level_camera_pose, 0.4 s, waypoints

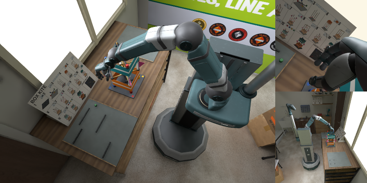R -228 809 535, 3 99 -13, -89 9 44, 25, tips 15 27 125, 24 66 125, 6 67 125. Base. Camera 1076, -3 88 48, 100 3 0
R443702384503599487411509544025t500500500i500500500m500500500 B500500500

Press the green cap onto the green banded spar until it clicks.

R424735376502600495404503527025
